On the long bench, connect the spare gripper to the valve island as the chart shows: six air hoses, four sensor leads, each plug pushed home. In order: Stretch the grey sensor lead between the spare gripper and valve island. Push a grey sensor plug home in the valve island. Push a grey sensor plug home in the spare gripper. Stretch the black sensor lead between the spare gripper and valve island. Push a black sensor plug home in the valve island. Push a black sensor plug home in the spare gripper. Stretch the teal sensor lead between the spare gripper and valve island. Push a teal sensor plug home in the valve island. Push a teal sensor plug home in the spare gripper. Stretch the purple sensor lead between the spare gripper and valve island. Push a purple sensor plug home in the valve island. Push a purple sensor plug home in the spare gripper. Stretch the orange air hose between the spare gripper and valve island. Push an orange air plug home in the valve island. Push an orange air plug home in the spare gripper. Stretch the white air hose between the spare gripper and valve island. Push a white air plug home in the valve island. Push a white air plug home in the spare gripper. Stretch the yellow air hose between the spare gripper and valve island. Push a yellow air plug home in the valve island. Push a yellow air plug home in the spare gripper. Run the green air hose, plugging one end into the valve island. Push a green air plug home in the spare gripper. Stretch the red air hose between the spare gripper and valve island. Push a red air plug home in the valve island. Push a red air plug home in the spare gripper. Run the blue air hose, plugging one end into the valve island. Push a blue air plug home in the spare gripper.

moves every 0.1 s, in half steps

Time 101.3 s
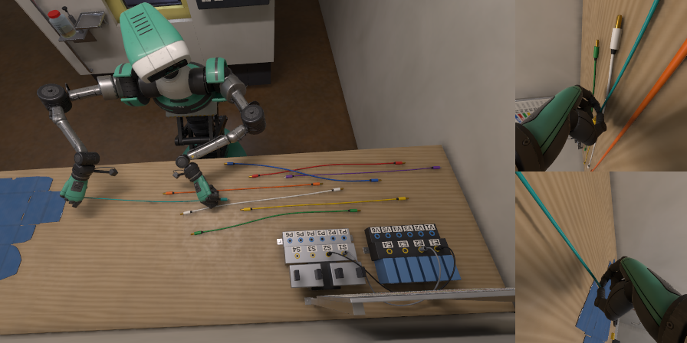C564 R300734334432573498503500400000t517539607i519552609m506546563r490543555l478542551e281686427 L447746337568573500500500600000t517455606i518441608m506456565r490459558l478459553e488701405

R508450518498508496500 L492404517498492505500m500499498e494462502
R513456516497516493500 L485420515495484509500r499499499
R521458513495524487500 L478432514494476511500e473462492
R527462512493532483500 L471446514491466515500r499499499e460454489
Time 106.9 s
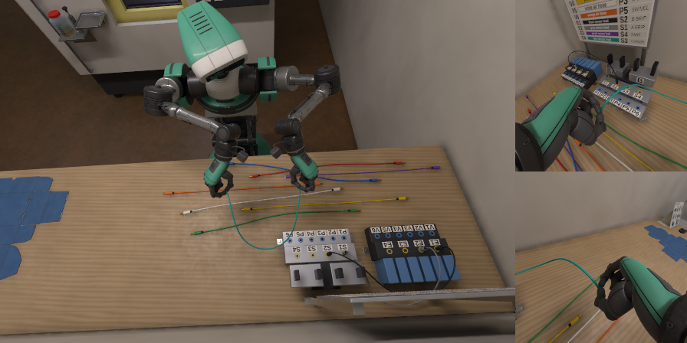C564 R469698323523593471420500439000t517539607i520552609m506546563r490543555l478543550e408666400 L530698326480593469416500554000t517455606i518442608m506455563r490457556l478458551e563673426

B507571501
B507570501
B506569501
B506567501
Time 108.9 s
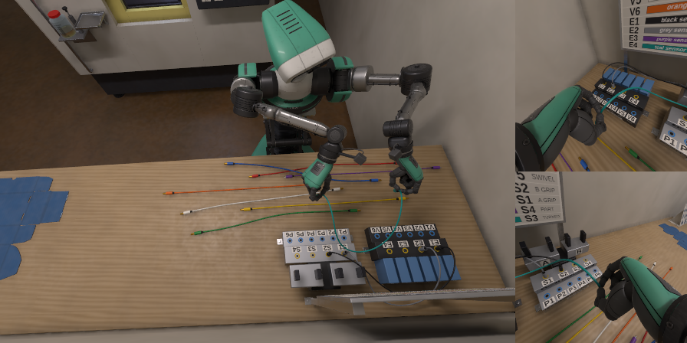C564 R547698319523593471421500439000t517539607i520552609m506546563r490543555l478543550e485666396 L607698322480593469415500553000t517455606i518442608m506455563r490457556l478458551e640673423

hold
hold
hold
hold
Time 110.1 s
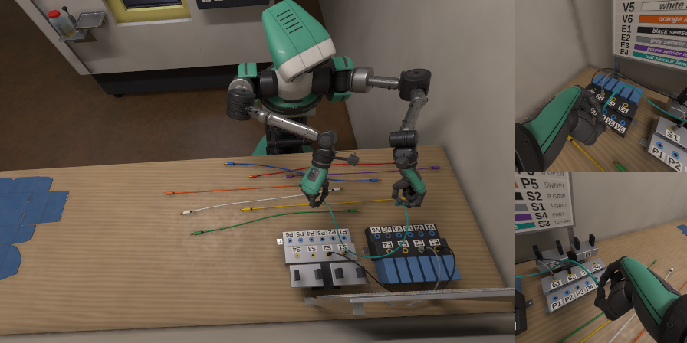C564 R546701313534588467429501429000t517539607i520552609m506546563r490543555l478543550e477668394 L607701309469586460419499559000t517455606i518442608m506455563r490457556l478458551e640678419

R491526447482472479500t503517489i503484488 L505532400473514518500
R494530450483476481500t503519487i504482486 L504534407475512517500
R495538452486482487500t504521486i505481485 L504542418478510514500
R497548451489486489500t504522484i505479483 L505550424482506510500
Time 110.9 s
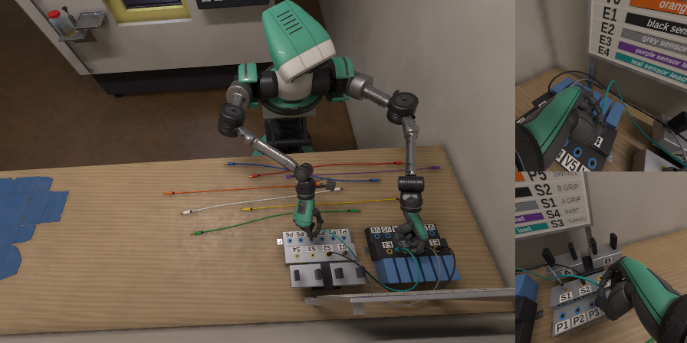C564 R546717294554577466446500416000t517539607i519552609m506546563r490543556l478542550e469682388 L608720278452571449427499568000t517455606i518442608m506455563r490457556l478458551e631691405

Rt504521485i505480484
Rt503517489i504484488m500500499r500500499
Rt502513492i502488492
Rt502511493i502489493
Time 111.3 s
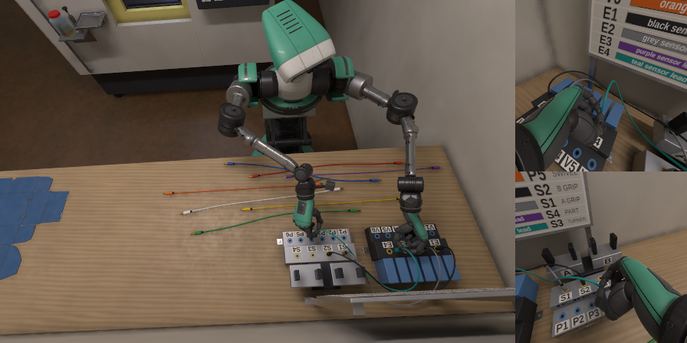C564 R546717294554577465446500416000t517539607i519552609m506546562r490543555l478542550e469682388 L608719278452571448427500568000t517455606i518442608m506455563r490457556l478458551e631691404

R499500498 L499500498
hold
Rm500500501 L498498501
R500498500
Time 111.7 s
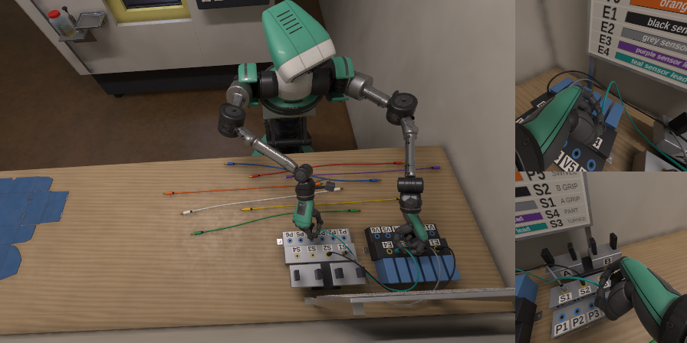C564 R546717294554577465446500416000t517539607i520552609m506546562r490543555l478542550e469682388 L607720278452571448427500568000t517455606i518442608m506455563r490457556l478458551e631691404

hold
L500500500
hold
hold
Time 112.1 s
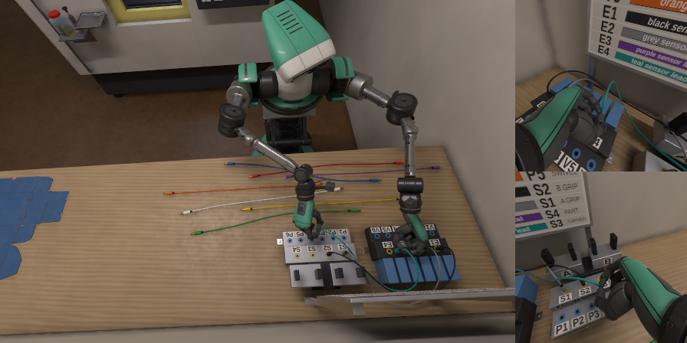C564 R546717293554577465446500416000t517539607i520552609m506546563r490543555l478542550e469682388 L607720278452571448427500568000t517455606i518442608m506455563r490457556l478458551e631691404

L493506503
L487512505e502494504
L485518506
L486516504
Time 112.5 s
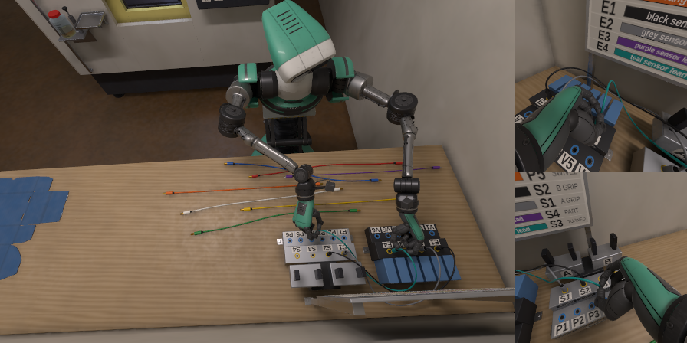C564 R546717293554577465446500416000t517539607i520552609m506546563r490543555l478542550e469682388 L605722279452571448427500568000t517455606i518442608m506455563r490457556l478458551e631691404

L493518503
L496514502
L501508502
hold
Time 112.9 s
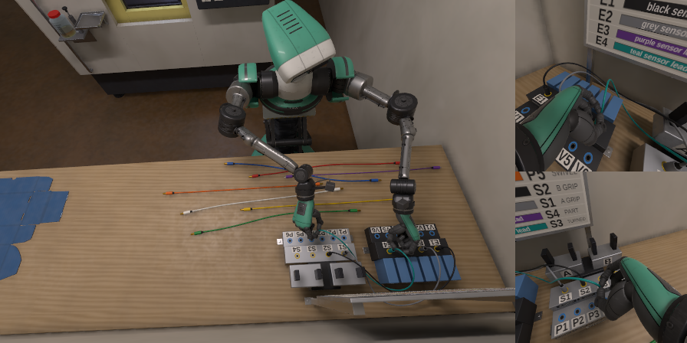C564 R546717293554577465446500416000t517539607i520552609m506546563r490543555l478542550e469682388 L604725279452571448427500568000t517455606i518442607m506455563r490457556l478458551e631692404

hold
hold
L501506497
L503512497
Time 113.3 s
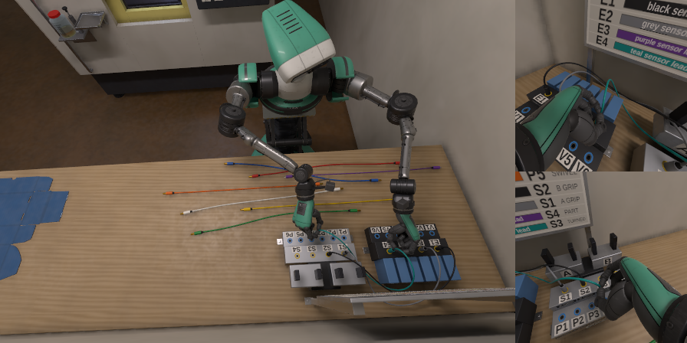C564 R546717293554577465446500416000t517539607i520552609m506546563r490543555l478542550e469682388 L605725279452571448427500568000t517455606i518442607m506455563r490457556l478458551e631692404

L503518497
L501522497500498500500
L501528497
L498532496
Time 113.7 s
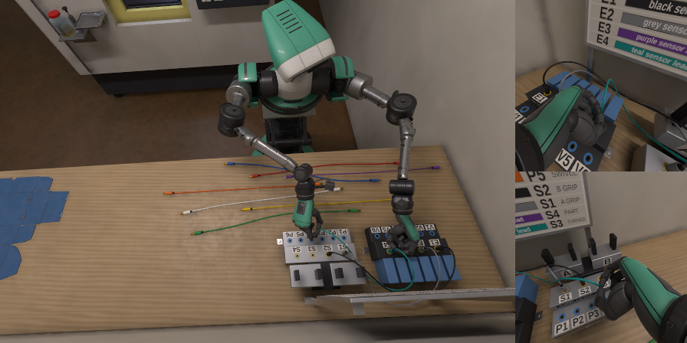C564 R546717294554577465446500416000t517539607i520552609m506546563r490543555l478542550e469682388 L605726279452570447426500567000t517455606i518442607m506455563r490457556l478458551e631693404

L501536497i504520487
L500534496
Lt504480485
hold
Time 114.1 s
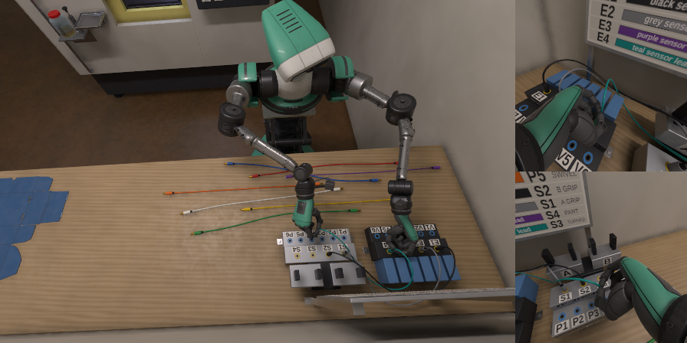C564 R546717294554577465446500416000t517539607i520552609m506546563r490543555l478542550e469682388 L605727279452570447426501567000t518455605i519442607m506455563r490457556l478458551e631694404

hold
R499502492499502498500 L502522495
R496502486499504498500 L503514497
R494502485499506498500 L503510497t502488491i502514492m500501503r500501502l500501501
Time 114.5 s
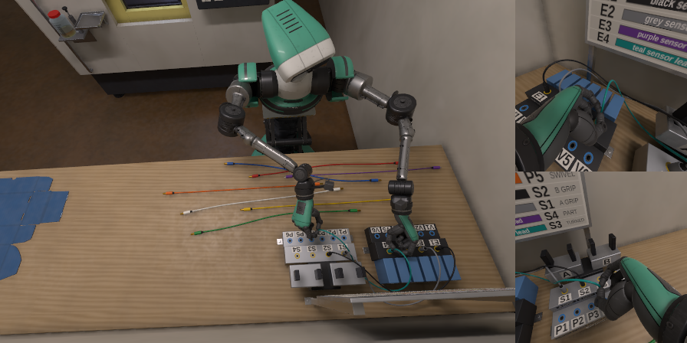C564 R545717293554576464445500417000t517539607i520552609m506546563r490543555l478542550e469682388 L605727279452570447426500567000t518455606i519442607m506455563r490457556l478458551e631693404

R495502487498508496500 L501506497t500503498i499502498m500501506r500502507l501503503
R495500489498508496500 Lt500515502i499494501m500502508r500502506l501502507
R495498489498506496500 Lt500516501i499492501
R493498490497506499500 Lt500517502i499491502m500500502r500500502l500500504
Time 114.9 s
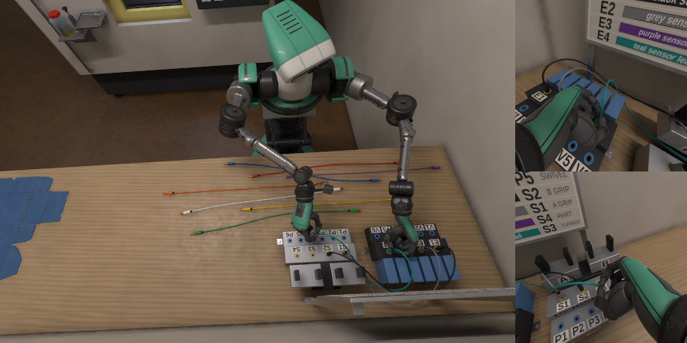C564 R544717291554574461441500419000t517539607i520552609m506546563r490543555l478542550e470683387 L605728278452571448426500567004t518467606i518437607m506457570r490460562l479461557e631694404

R492498491497506497500 Lt500506500i499496500m500499504r500500502
R492498492497508497500 Lt500501500i500499500r500500502l500500502
R492498491498508496500 Lt500498500i500501500r500500502
R493500490499506498500 Lr500500502
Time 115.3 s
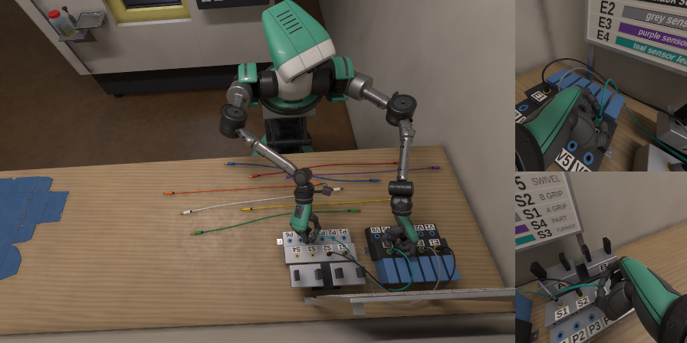C564 R542716288553573456437500423000t517539607i520552609m506546563r490543555l478542550e470683387 L605728279452571448426500567013t518473606i518434608m506456574r490460564l478461560e631693404

R493500490499506498500 L503498503
R493500490497506499500 L509486511
R495502487497506497500 L516472522
R496504484 L513466531501504497500e524478525
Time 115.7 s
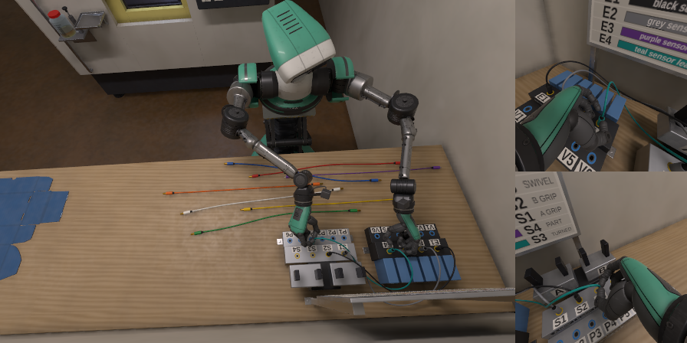C564 R541717286552571453434500425000t517539607i520552609m506546563r490543555l478542550e472684387 L607725280452571448426500567012t518472606i518434608m506456574r490460566l478461560e633693406

R498506479499504498500 L507468536503508497500
R499506472 L493472540503512497500
R499510468 L482476545507516495500
R500512465 L471478549508520492500
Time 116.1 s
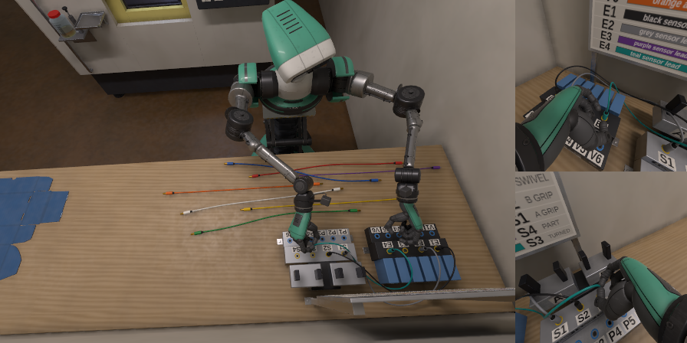C564 R541718280552571453433500426000t517539607i520552609m506546563r490543555l478542550e476687386 L606720289451573453431501573012t518472606i518434608m506456574r490460566l478461560e639689412

R501510467 L465480550508522492500
R500506480t502514492i502487491 L476486534505516496500
Rt502516490i502485489
Rt502512493i502488492
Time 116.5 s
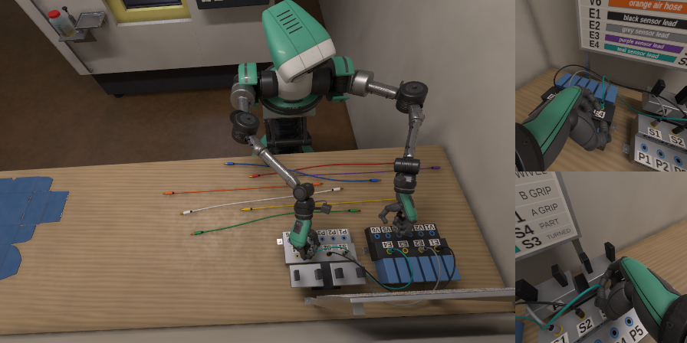C564 R541719276552571452433500426000t517539607i519552609m506546563r490543555l478542550e481690385 L601717296449576461439500579012t518472606i518434608m506456574r490460566l478461560e642688415

R500500500
hold
L498500501
hold
R501498502
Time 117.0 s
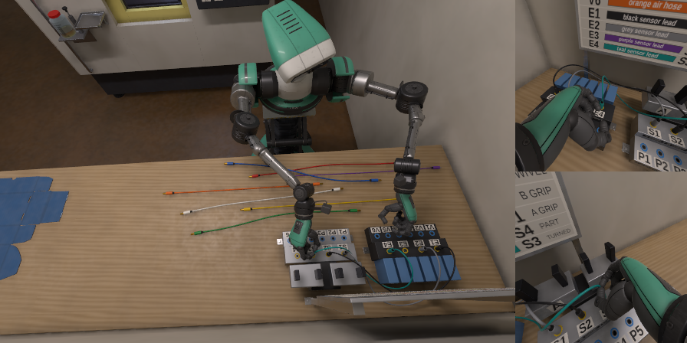C564 R541719276552571452432500426000t517539607i519552609m506546563r490543555l478542550e481690385 L601717296449576461439500579012t518472606i518434608m506456574r490460566l478461560e641688415

hold
hold
R505506502
R510514504
R510520504
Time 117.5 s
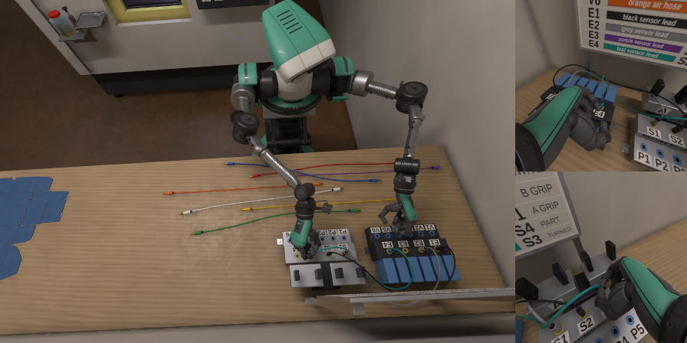C564 R542721276552571452432500426000t517539607i519552609m506546563r490543555l478542550e481690385 L601717296449576461439500579012t518472606i518434608m506456574r490460566l478461560e641688415

R504518500
R500510500
hold
Rt502514492i503487491
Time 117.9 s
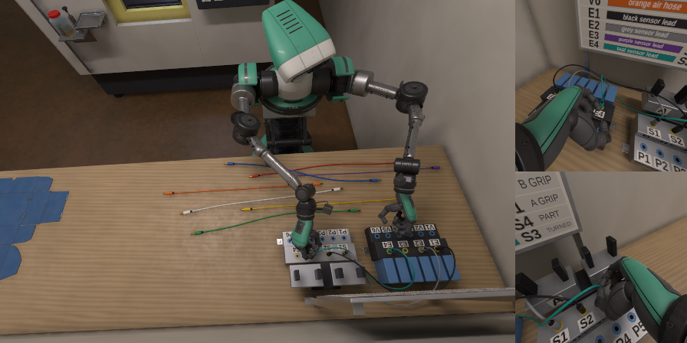C564 R543723276552571452432500426000t517539607i519552609m506546563r490543555l478542550e482691385 L601717296449576461439500579012t518472606i518434608m506456574r490460566l478461560e641688415

Rt503516490i504485489
Rt503518488i504483487
R499504498t504521486i505481485
R496508495t504523484i505479483
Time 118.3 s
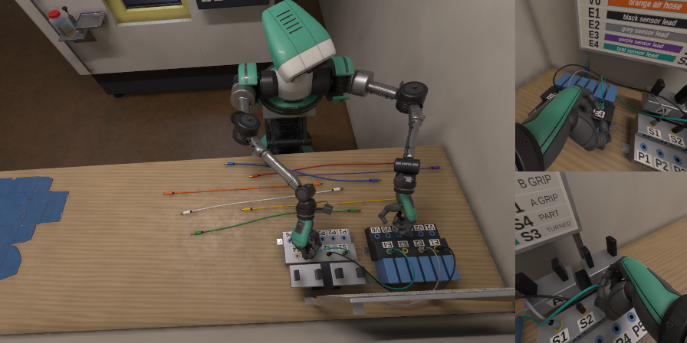C564 R543723276552571452432500426000t517539607i519552608m506546563r490543555l478542550e482691385 L601717296449576461439500579012t518472606i518434608m506456574r490460566l478461560e641688415

R497512493
R498518494
R501524497
R501528497
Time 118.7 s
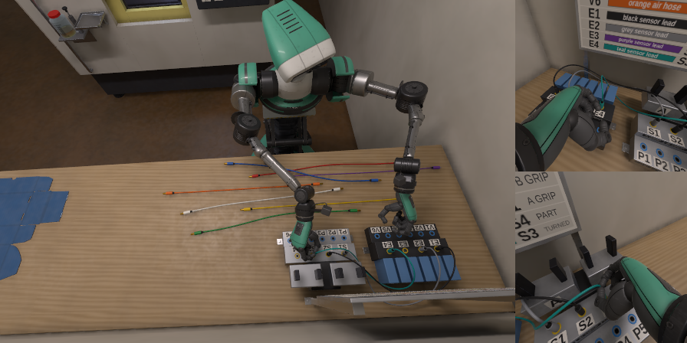C564 R542724275553570452432500426000t517539606i519552608m506546563r490543555l478542550e482692385 L601717296449576461439500579012t518472606i518434608m506456574r490460566l478461560e641688415

R503532497
R502536495
R502532495t504522485
hold
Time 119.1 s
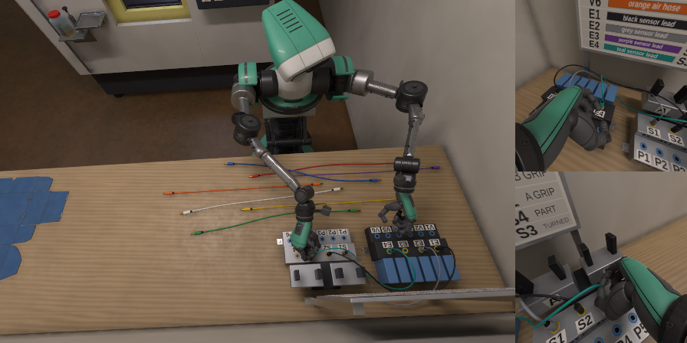C564 R542726275553570451432499426000t517539606i519552607m506546563r490543555l478542550e482693385 L601717297449576461439500579012t518472606i518434608m506456574r490460566l478461560e641688415

Ri505479485
hold
hold
R500516496i505480485 L494504516503504492500t500496500i501504500
R499504498l500499501 L488504538506508484500t500498499i501503499l501500499
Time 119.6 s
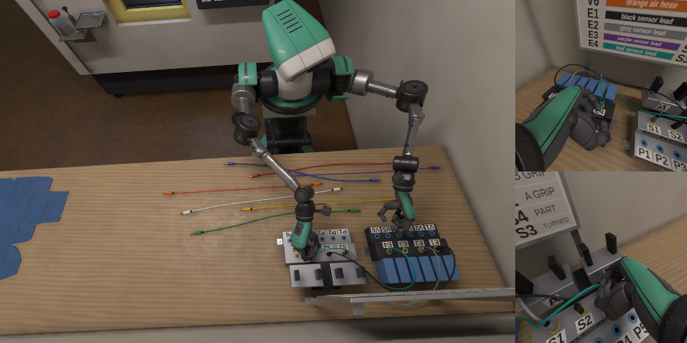C564 R542726275552570452432500426000t517539606i519552607m506546563r490543555l478542550e482693384 L600717299451579462441501581009t518470606i518436608m506456574r490460566l478461560e642688416

R499502498t502515491i503487491m500499503r500499502 L484504548509510481500t500491496i501509496m500500497r500500498l501500498e515488524
Rt501501498i500502497r500498506l501499504 L484502548509510481500t500498500i500501500m499500500r500500501l501500500e511486521
Rt500491501i498512500m500499509r500498509l501498507 L484502548509510481500t500497499i500505499m500500499r500500499l500500499e511488521
Rt500488502i498514500m500499506r500498507l501498505 L485504546507512482500t500503502i500498502m500500502r500500501l500500501e507486517
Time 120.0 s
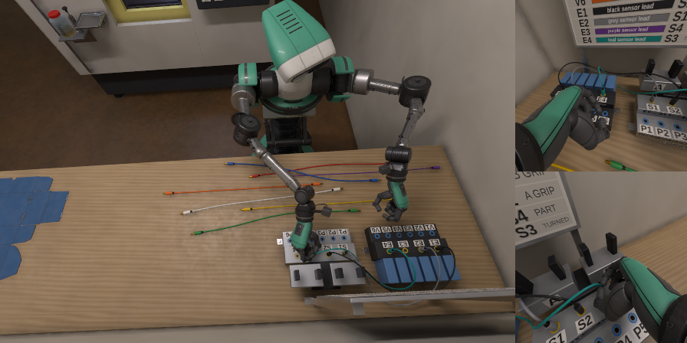C564 R542726275552571452432500426002t518535606i518559607m507544569r490541563l478540556e482693385 L598718309460586470447505584002t518466605i518441606m506456573r490460565l479461559e645686421

Rt499487503i498512502r500499505l500499502 L485506541507512482500t500499500i500502500m500500501e505490513
R496498502t500495500i499504501m500500502r500500502l500500502 L485508537508512479500t500502501i500497501
R483474516t500500499m500500504 L484504535508510479500
R467462534501500502500t500504499i500497500l501500503 L484508533509510481500
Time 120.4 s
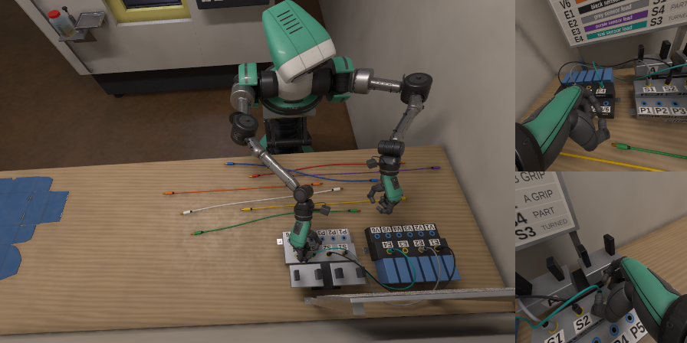C564 R540724277552571452432500426013t517527607i517566608m507544573r490541566l478540558e480691385 L596720317471593477454507589005t518468606i518439607m506456574r490460566l479461560e646684423

R447460555503494507500t500504500 L485508530509510481500
R434470569506490515500t501505498i501495498m500500499r500500499l501500500e398448526 L485508526508512479500
R423482585507486521500t501500500i500498500m499500500r500499500l500499500e388450539 L485510522507512480500
R419490595508482525500t500500499i500498499 L486510519507512482500
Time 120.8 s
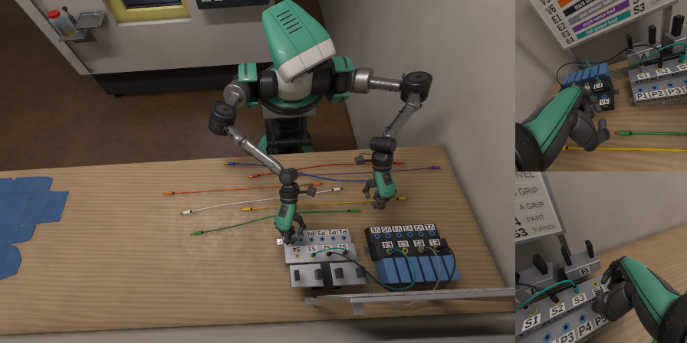C564 R526719292547577457438495422007t518531606i518562607m506543574r490540566l479539559e460681390 L593722322482597484463509592006t518468606i518438607m506456574r490460566l479461560e645683423

R414496600511480526500t500506498i501492497m500500498r500500498l500500498 L487512516509510481500
R412496599512478528500t500501500i500499500m501500500r500501500l500501500 L487512514508510479500
R412498590511478530500t501504499i501496499m500500499r500501499l500501499 L487512510508512479500
R413498583511476532500t500498502i499504502m500500502r500500502l500500501 L488512507508512479500
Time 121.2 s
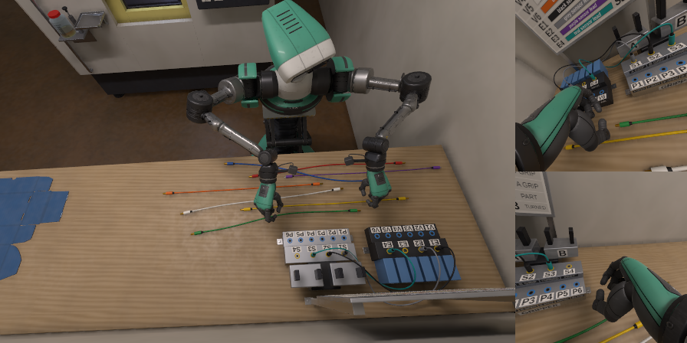C564 R508719311536588468451489414002t518534605i519559606m506543573r490541565l478540559e439677401 L591724325496599490471508596006t518468606i518438607m506456574r490460566l479461560e643681421

R415498571515476535500 L489514505508510479500e480484484
R413496561516474537500 L488516503507510480500
R413496550515472539500e452500551 L488514498507512482500
R411498540515472541500e461502545 L488514498509512481500
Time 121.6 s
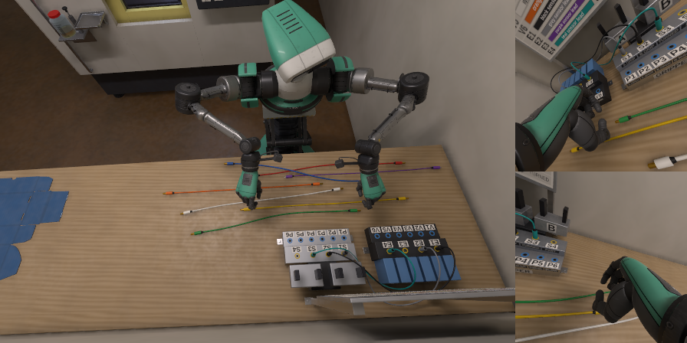C564 R490718324516597481471487405005t518533607i518562608m506543575r490540566l478539559e426677413 L589728326509599496480506598006t518468606i518438607m506456574r490460566l479461560e639679417

R413498531516470543500e468504537 L488516498508510479500
R414498522516470543500e474506531 L488516498507510480500
R415498519514468544500 L488516498507512480500
R414500517515468546500e476522521 L489514500508512479500
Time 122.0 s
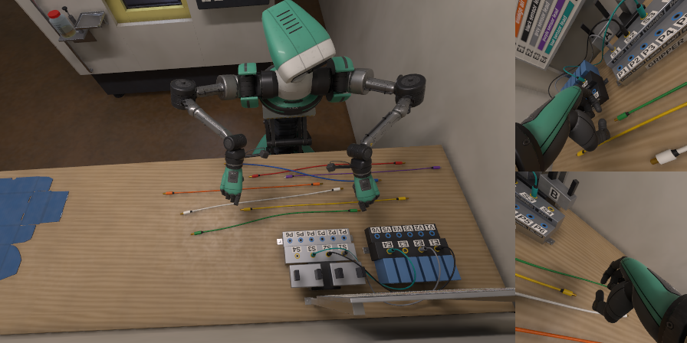C564 R471718329489599492495491401005t518533607i518562608m506543575r490540566l478539559e420679420 L587731326523597500489503599006t518468606i518438607m506456574r490460566l479461560e634677413

R412500518515470546500 L489514500508512479500
R418502517515472541500 L490516498507510482500
R448498511509482527500 L493510499503506488500
R481500506503492512500
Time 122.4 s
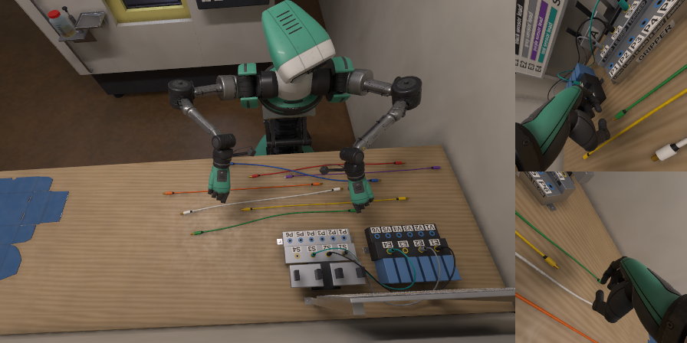C564 R457718331467594496512500401005t518533607i518562608m506543575r490540566l478539559e416683423 L586733326534594502494500600006t518468606i518438607m506456574r490460566l479461560e630677410

hold
hold
hold
hold
R497500499
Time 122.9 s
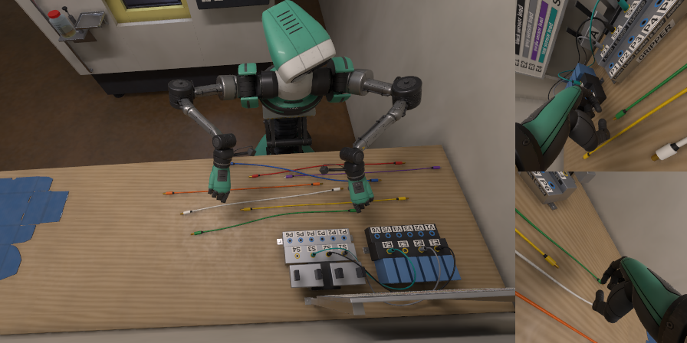C564 R457718331466594495513500401005t518533607i518562608m506543575r490540566l478539559e416683423 L586733326534594502494500600006t518468606i518438607m506456574r490460566l479461560e630676410

L499498503
hold
hold
hold
B498502500
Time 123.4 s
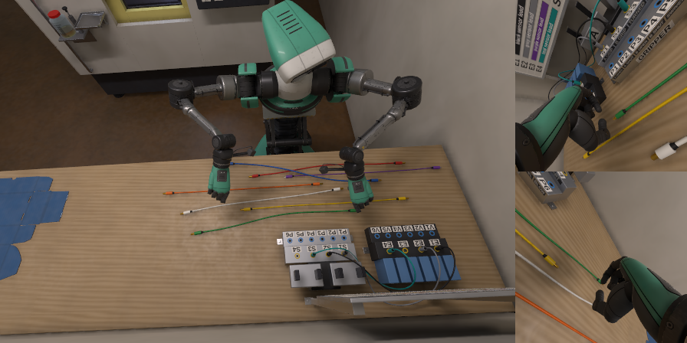C564 R457718331466594495513500401005t518533607i518562608m506543575r490540566l478539559e416683423 L586733326534594502494500600006t518468606i518438607m506456574r490460566l479461560e630676410

B491506500
B480512499
B469518499
B461524499
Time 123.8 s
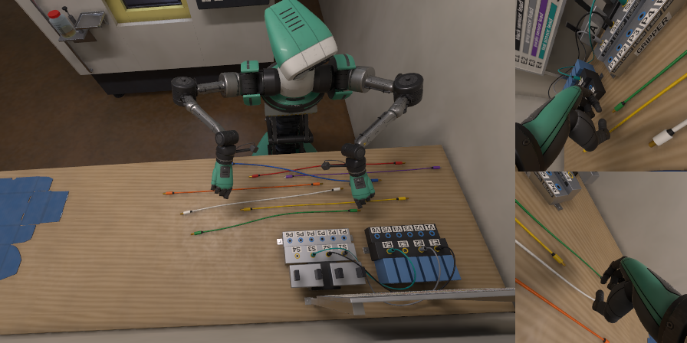C564 R460719338467594496512500401005t518533607i518562608m506543575r490540566l478539559e420683431 L589734332534594502494500600006t518468606i518438607m506456574r490460566l479461560e634676417

B454528499
B449531499
B446533499
B445533498
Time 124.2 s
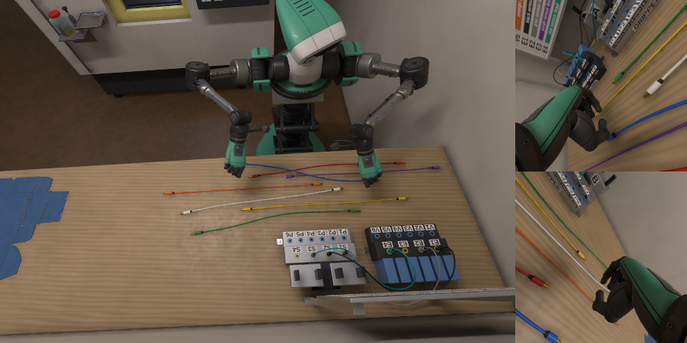C564 R471718359466594496512500401005t518533607i518562608m506543575r490540566l478539559e431683452 L601733353534594502495500600006t518468606i518438607m506456574r490460566l479461560e645676437

B446532498
B450530499
B457526499
B465521499
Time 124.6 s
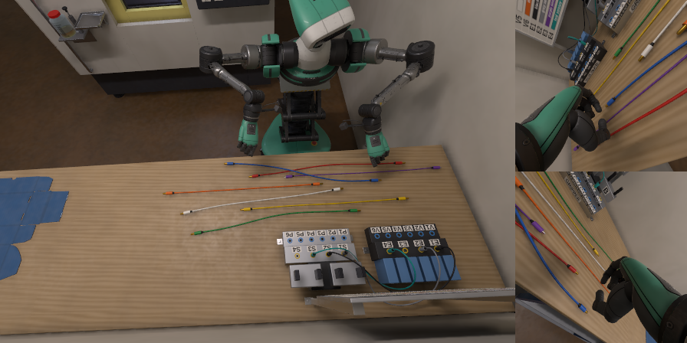C564 R482718381466594495512499401005t518533607i518562608m506543575r490540566l478539559e442683473 L612733375534594501495501600006t518468606i518438607m506456574r490460566l479461560e656676458

B474516499
R496504495502500499500 B485509499
hold
hold
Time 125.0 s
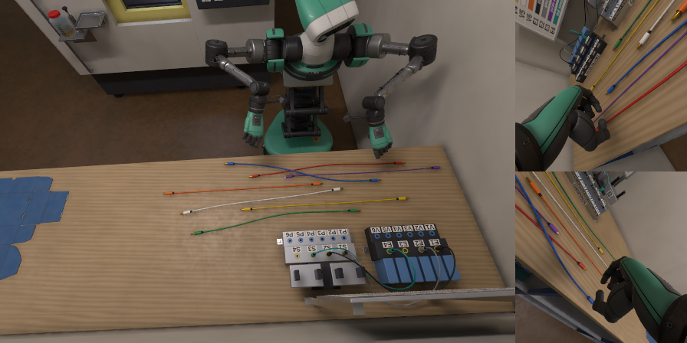C564 R486718389466594496512500401005t518533607i518562608m506543575r490540566l478539559e446683481 L615733382534594501495501600006t518468606i518438607m506456574r490460566l479461560e660676465

hold
hold
hold
hold
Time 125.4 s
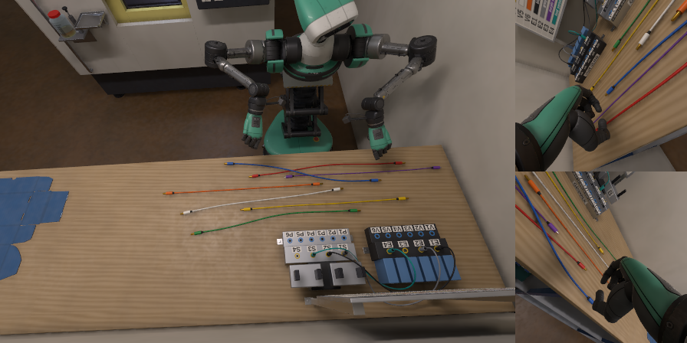C564 R486718388466594496512500401005t518533607i518562608m506543575r490540566l478539559e446683481 L615733381534594501495500600006t518468606i518438607m506456574r490460566l479461560e660676465

hold
hold
R502506464 L503506466
R503512431 L506512432
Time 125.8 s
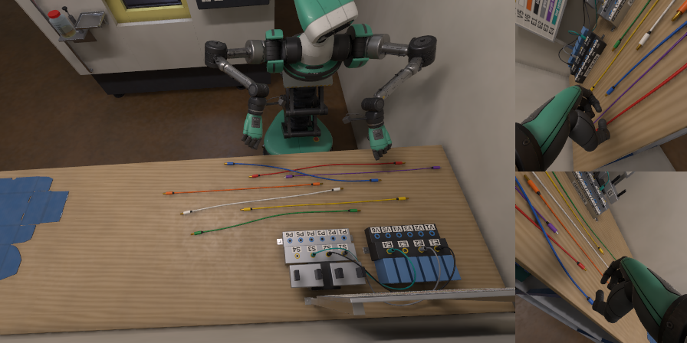C564 R485718386466594496512500401005t518533607i518562608m506543575r490540566l478539559e447682479 L615733379534594501495500600006t518468606i518438607m506456574r490460566l479461560e659677464

R505518411 L506518413
R505520409 L507520410e450520460
R505516411498498501500 L506516413
R504514418 L506512421497500499500
